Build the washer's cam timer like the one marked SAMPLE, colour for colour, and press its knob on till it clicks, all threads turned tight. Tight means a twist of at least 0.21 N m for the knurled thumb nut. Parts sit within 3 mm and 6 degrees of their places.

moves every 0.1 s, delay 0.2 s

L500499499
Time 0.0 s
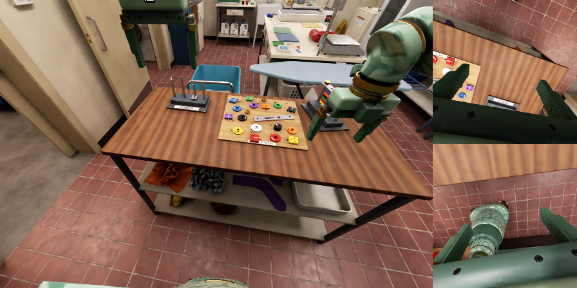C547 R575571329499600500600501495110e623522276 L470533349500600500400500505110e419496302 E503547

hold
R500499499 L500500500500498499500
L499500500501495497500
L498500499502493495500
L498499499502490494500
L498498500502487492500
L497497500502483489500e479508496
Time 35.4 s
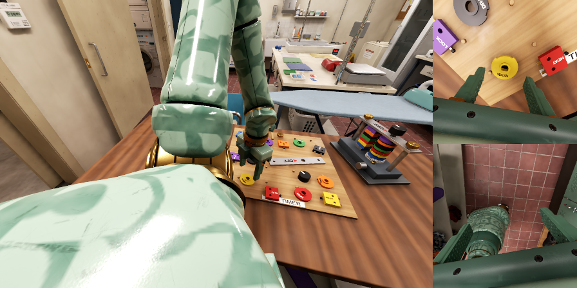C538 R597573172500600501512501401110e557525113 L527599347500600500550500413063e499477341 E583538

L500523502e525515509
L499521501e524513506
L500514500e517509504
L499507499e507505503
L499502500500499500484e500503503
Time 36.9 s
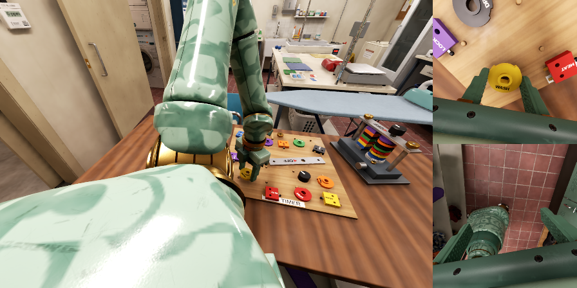C538 R597573172499600501512501401110e557525113 L525602349499600500553501415051e495481346 E583538

L458466534489487517500e476503497
L457465536491487516500e486501497
L457465537495487514500e492498495
L457466538499487511500
L457468539501487508500
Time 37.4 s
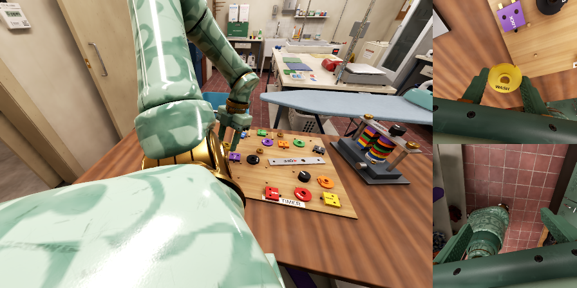C538 R598573172499600501512501401110e557525113 L505583365479596482570502428051e471482344 E583538

L457471541503487505500
L456476543506487502500
L455483545509487500500
L456491547511487495500
L457498549514486491500
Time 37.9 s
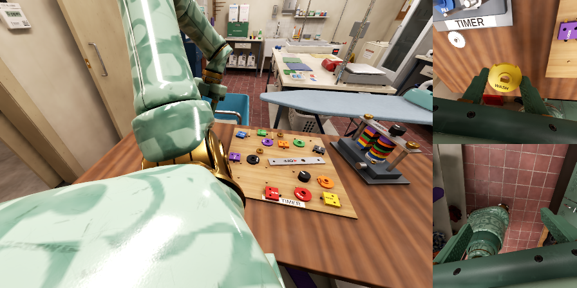C538 R597573172499600501512501401110e557525113 L483567385474594478584510447050e469481341 E583538

L457502550516486487500
L459503547516487485500
L467502536512490490500
L477500524506494497500
L489499513502497500500
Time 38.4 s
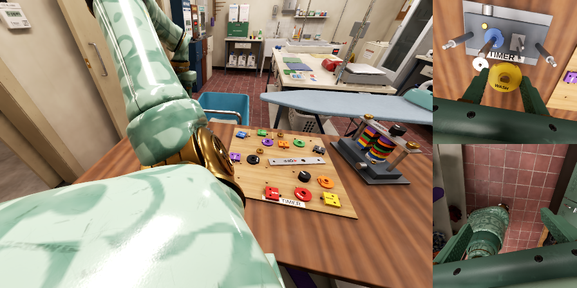C538 R598573172499600501512501401110e557525113 L461566409497600495596502471050e455490343 E583538

L496499505
hold
hold
hold
L499503499500498501500
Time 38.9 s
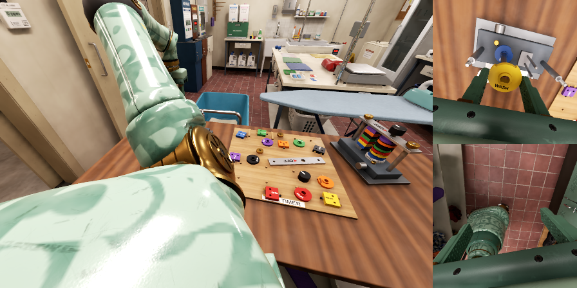C538 R598573172500600501512501401110e557525113 L455566415500600500597500477050e453494345 E583538

L498507499500497501500
L498511499
L499515500502500499500
L499520500509500498500
L499524501517500497500
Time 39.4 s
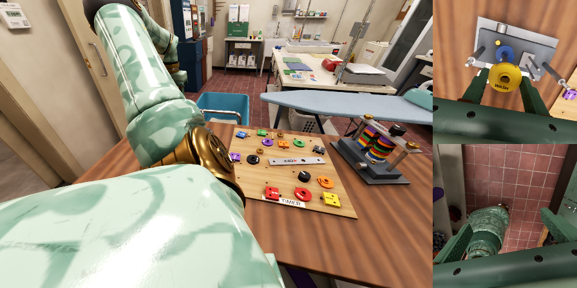C538 R598573172500600501512501401110e557525113 L454569415499600500598501480050e453495346 E583538

L499527500522500496500
L499528501523500495500
L499531501519500495500
L499532500514500496500
L500528500508501498500
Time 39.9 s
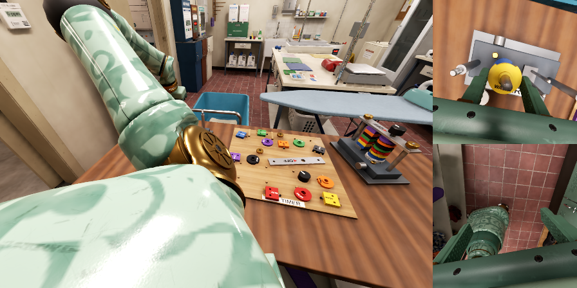C538 R598573172499600501512501401110e557525113 L454582415505595529598501480051e442496337 E583538

L500520499
L499511499
hold
hold
hold
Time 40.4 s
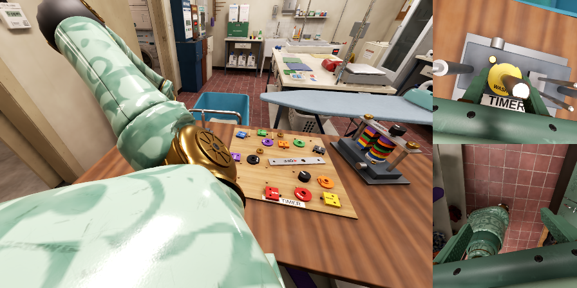C538 R598573172500600501512501401110e557525113 L455594415509590543598500479050e439500337 E583538

L499500499499500500510
hold
hold
L499499500500500501500
L500494500
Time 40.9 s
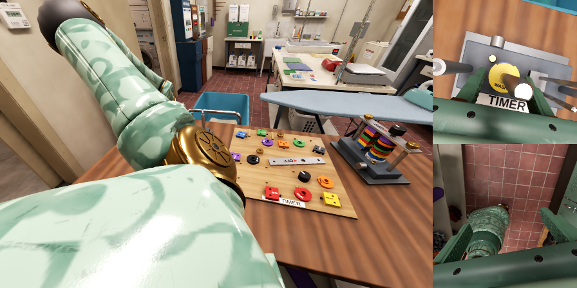C538 R598573172500600501512501401110e557525113 L455594415509590542598500479060e439500337 E583538

L500484500
L499468501494500501500
L498452501484500504500
L502441498475499506500
L508439494469499506500
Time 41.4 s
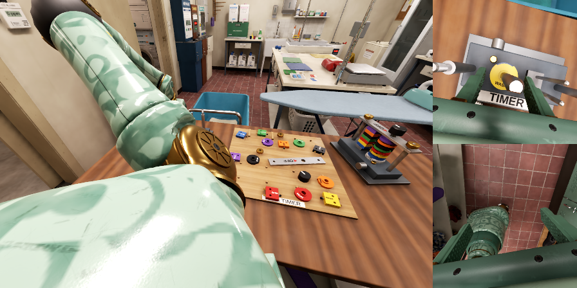C538 R598573172500600501512501401110e557525113 L454588415508592539598501479060e439497335 E583538

L523452483471497504500
L541475469476494503500
L550492459480493503500
L553497455481492503500
L554498455482492503500
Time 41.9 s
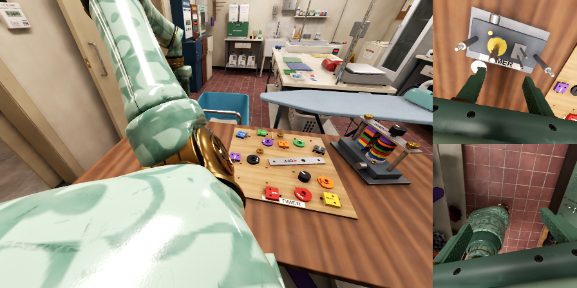C538 R598573172500600500512500401110e557525113 L463563408499600495599500484060e457488342 E583538

L554501456485492504500
L554505457489492503500
L553510459493492503500
L552515460496492503503e505500502
L551521461498492503500e493510509
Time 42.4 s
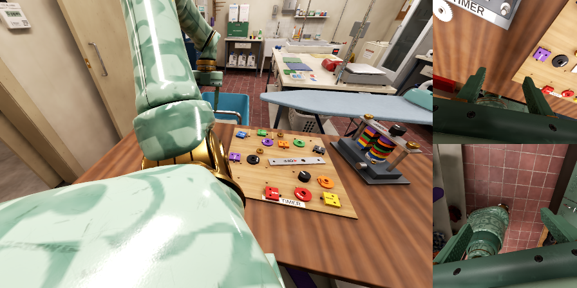C538 R597573172500600500512500401110e557525113 L491563386496595468600504497060e471481342 E583538

L551523462500492502500e497513512
L551524463501492502500
L551525462501492502500
L551525463502492502500
L551525464504492501500
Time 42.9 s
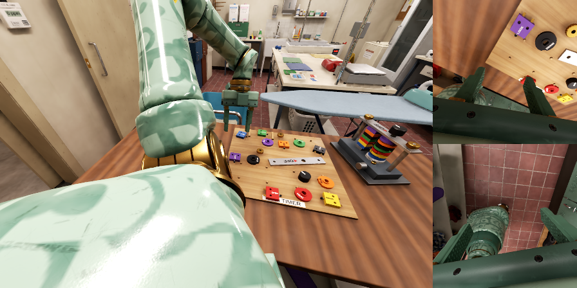C538 R598573172500600500512500401110e558525113 L519573367495593465599509511063e474484346 E583538

L551526465508492500500
L551526466512492500500
L551525466515491499500e552500496
L551525467517491498500e554504494
L550524469518492497500e557507489
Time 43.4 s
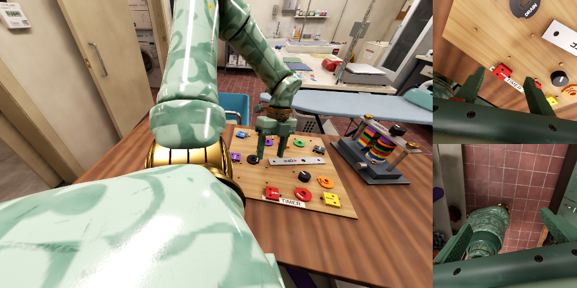C538 R598573172500600500512500401110e557525113 L545587349496597475596511525063e494486350 E583538

L544521473514493497500e551511488
L533515478507495498500e535513494
L520509486502497498500e518511500
L508503494e506506502
L501501498500499499500e501502501
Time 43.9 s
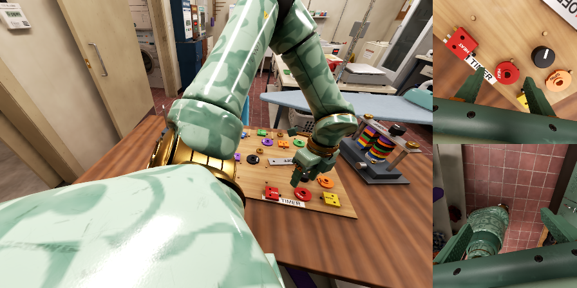C538 R597573172499600500512501401110e557525113 L568598334498600500592502538063e520490346 E583538

L500500500
hold
L500502500
L499506499500501499500e501506504
L499513498500502499500e502512508
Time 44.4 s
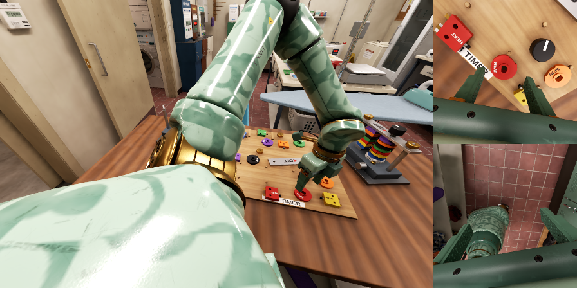C538 R597573172499600501512501401110e557525113 L570599332499600500592501540063e522492346 E583538

L499522499500502499500e506519510
L499524499e507519509
L499518500e505516507
L500510500e502510505
L500504500
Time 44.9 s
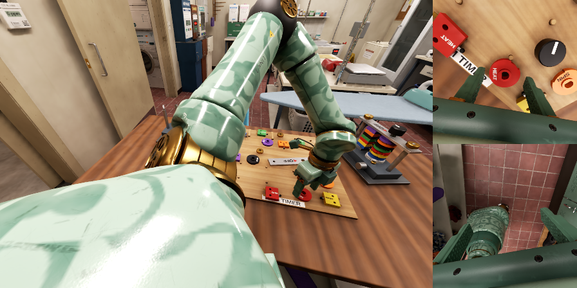C538 R597573172500600501512501401110e557525113 L570607332500600500593500538063e525499350 E583538

L500501500500500500484
hold
hold
hold
L499494500
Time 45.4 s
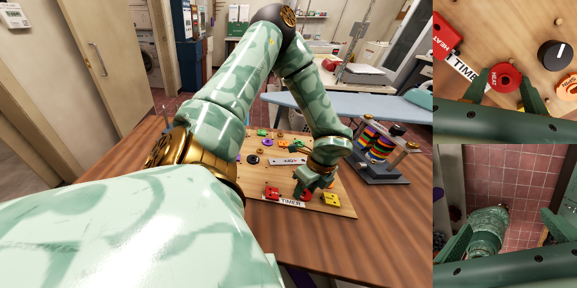C538 R597573172500600501512501401110e557525113 L570610332500600500593500538050e525501351 E583538

L499485500
L492474505500499500500
L478466515500496501500
L465466524500493503500
L455472530501492505500
L450476534501491507500
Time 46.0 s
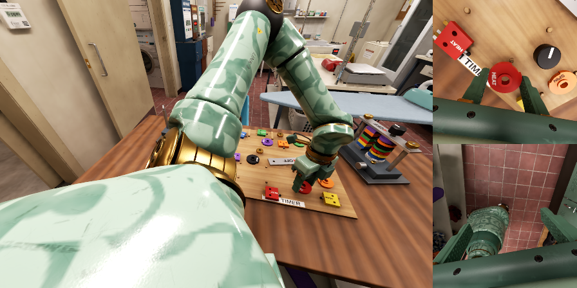C538 R597573172499600501512501401110e557525113 L566601335500600500592500540050e516496353 E583538

L449477535502490507500
L449478536502490506500
L449478536502490505500
L450477536502490504500e456487485
L450477536502491503500e452495487
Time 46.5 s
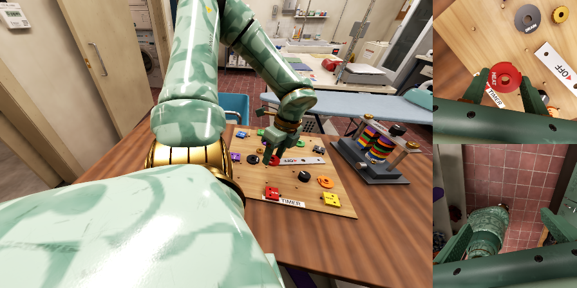C538 R597573172499600501512501401110e557525113 L542587352492600501584506554050e489488352 E583538

L450477537502491502500e450501488
L450478537502490501500e453505487
L450478537502490501500e457508487
L450478536501490501500e461511487
L450479537501490501500e470508487
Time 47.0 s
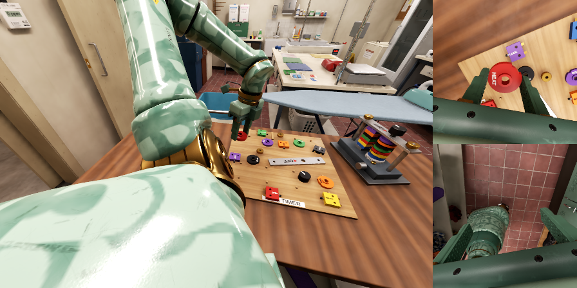C538 R598573172499600501512501401110e557525113 L516576370489599502573507568050e464486345 E583538

L449482538502490501500e479502487
L448486538502490500500
L448491538502490498500
L448495539501490497500
L448499539501490496500
